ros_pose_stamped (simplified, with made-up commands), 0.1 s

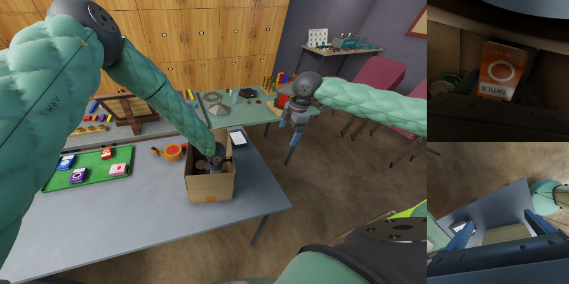R 540 -490 313, 0 0 -100, -96 27 0, 110. L 574 -181 57, 0 0 -100, -96 27 0, 80. Base. Camera 141 -34 751, 70 -22 -68, -31 -95 0
right_pose: {position: {x: 0.5404, y: -0.4897, z: 0.3125}, orientation: {x: 0.605, y: -0.796, z: 0.000, w: 0.001}}
right_gripper: {position: 0.1100}
left_pose: {position: {x: 0.5741, y: -0.1814, z: 0.0568}, orientation: {x: -0.605, y: 0.796, z: -0.002, w: 0.000}}
left_gripper: {position: 0.0801}
base: {forward: 0.0000, left: 0.0000, turn_left: 0.000}

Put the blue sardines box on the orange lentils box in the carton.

right_pose: {position: {x: 0.5405, y: -0.4895, z: 0.3126}, orientation: {x: 0.605, y: -0.796, z: 0.001, w: 0.001}}
left_pose: {position: {x: 0.5736, y: -0.1809, z: 0.0693}, orientation: {x: -0.606, y: 0.796, z: -0.002, w: 0.001}}
base: {forward: 0.0001, left: 0.0000, turn_left: 0.000}
